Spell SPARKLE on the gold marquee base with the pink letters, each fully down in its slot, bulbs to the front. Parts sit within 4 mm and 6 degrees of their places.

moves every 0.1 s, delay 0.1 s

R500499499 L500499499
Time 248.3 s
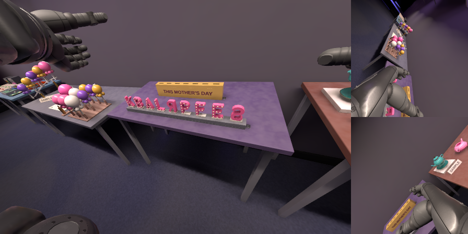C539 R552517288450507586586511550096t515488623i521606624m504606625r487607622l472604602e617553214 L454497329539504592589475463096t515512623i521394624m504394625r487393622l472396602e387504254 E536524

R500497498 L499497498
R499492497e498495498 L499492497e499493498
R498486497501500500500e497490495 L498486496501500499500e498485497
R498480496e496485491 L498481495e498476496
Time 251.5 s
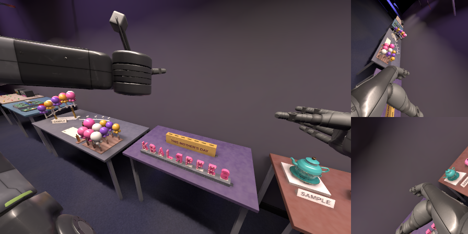C525 R576531319452507587587511548096t515488623i521606624m504606625r487607622l472604602e627571225 L479511363541503591589475461096t515512623i521394624m504394625r487393622l472396602e411500283 E536524

R501498500
L500498499
hold
B501501500
B503506501
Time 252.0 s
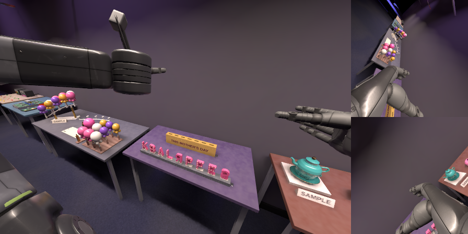C525 R576531319452507587587511548096t515488623i521606624m504606625r487607622l472604602e627571225 L479511363541503591589475461096t515512623i521394624m504394625r487393622l472396602e411500283 E536524

B508513503
L499500503499500500500 B513521505
B517528507
B521536509
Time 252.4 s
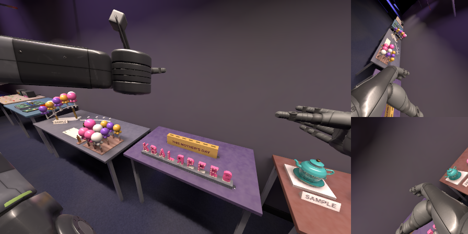C525 R576531319452506587587510548096t515488623i521606624m504606625r487607622l472604602e627571227 L479510363541503591589475461096t515512623i521394624m504394625r487393622l472396602e411501285 E536524

L498501504 B524542510
B527547511
B530551512
B532554512
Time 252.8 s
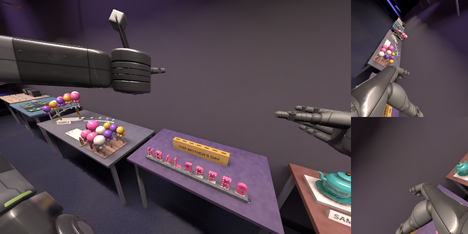C525 R576531319452507587587511548096t515488623i521606624m504606625r487607622l472604602e627571226 L478511363541504591589475461096t515512623i521394624m504394625r487393622l472396602e411501284 E536524

B534557513
B534558514
B534559514
B534560514
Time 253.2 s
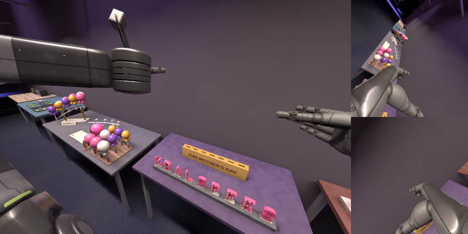C525 R576531319452507587587511548096t515488623i521606624m504606625r487607622l472604602e627571225 L479511362541504591589475461096t515512623i521394624m504394625r487393622l472396602e411500283 E536524

B534558513
B532554513
B530550512
B527547511
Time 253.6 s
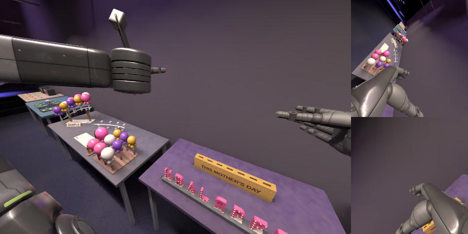C525 R577531319452507587587511548096t515488623i521606624m504606625r487607622l472604602e628571224 L479511362541504591589475461096t515512623i521394624m504394625r487393622l472396602e412500282 E536524

B524541509
B521535508
B517528507
B512521505
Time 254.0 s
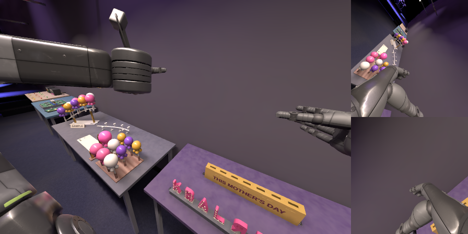C525 R577531318452507587587511548096t515488623i521606624m504606625r487607622l472604602e628571224 L479511362541504591589475461096t515512623i521394624m504394625r487393622l472396602e412500282 E536524

B508514503
B504506502
hold
hold
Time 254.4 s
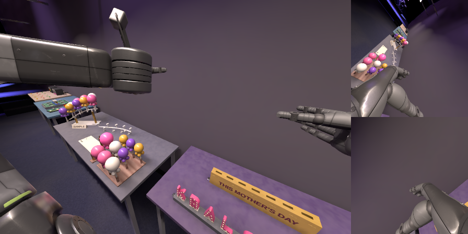C525 R577531318452507587587511548096t515488623i521606624m504606625r487607622l472604602e628571223 L479511362541504591589475461096t515512623i521394624m504394625r487393622l472396602e412500281 E536524

hold
hold
hold
hold
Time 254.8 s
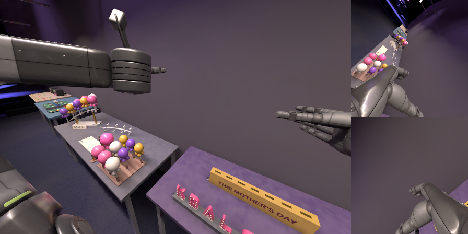C525 R576531319452507587587511548096t515488623i521606624m504606625r487607622l472604602e627571226 L479511362541504591589475461096t515512623i521394624m504394625r487393622l472396602e411501283 E536524

hold
hold
hold
E487509
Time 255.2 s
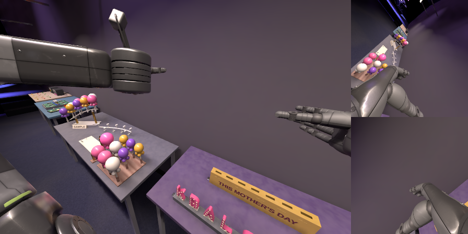C525 R576531319452507587587511548096t515488623i521606624m504606625r487607622l472604602e627571225 L479511362541504591589475461096t515512623i521394624m504394625r487393622l472396602e411501283 E536524

E460526
E426547
E397565
E380576
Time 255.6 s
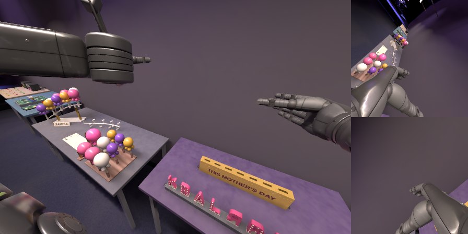C530 R563529328440507580580511559096t515488623i521606624m504606625r487607622l472604602e626568243 L460509358528504596593475474096t515512623i521394624m504394625r487393622l472396602e404498270 E528529

E380576
E397565
E430544
hold
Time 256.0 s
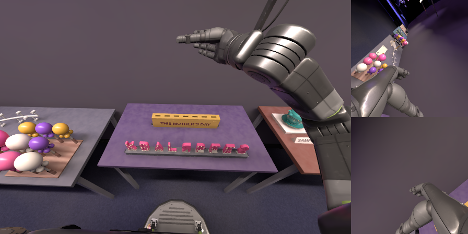C549 R507522347409507541542511590096t515488623i521606624m504606625r487607622l472604602e603561302 L402501324478504598594475522096t515512623i521394624m504394625r487393622l472396602e395491220 E499547

hold
hold
hold
hold
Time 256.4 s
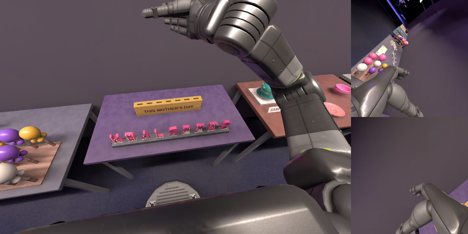C553 R491520348405507529530511595096t515488623i521606624m504606625r487607622l472604602e593560316 L391500311466504594591475534096t515512623i521394624m504394625r487393622l472396602e398490207 E492552

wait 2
Lm500502500
Li498500500m500519499r500511501l500502501
Li496500500m500544485r500542494l502524507
Li495500500m502556462r502564467l506554496
Lm502543456r503552448l507562468
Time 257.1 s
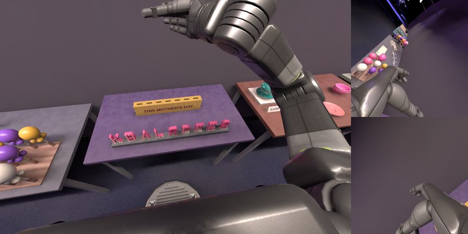C553 R491520348405507529530511595096t515488623i521606624m504606625r487607622l472604602e593560316 L391500311466504594591475534087t515512623i518395624m504426618r487421621l473409608e398490207 E492552

Li498500500m502519468r502525453l504539454
Lm501505486r501504475l501512464
Lm500501494l500500483
Lm500500495r500500498
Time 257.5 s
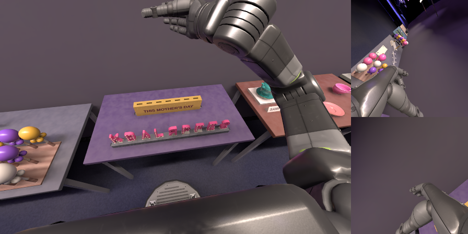C553 R491520348405507529530511595096t515488623i521606624m504606625r487607622l472604602e593560316 L391500311466504594591475534071t515512623i516395624m506457579r490460568l478461564e398490207 E492552

Rm500498500 Lr500500498l501500497
Ri498500500m500481499r500489501l500498501
Ri496500500m500456485r500458494l502476507
Ri495500500m502444462r502436467l506446496
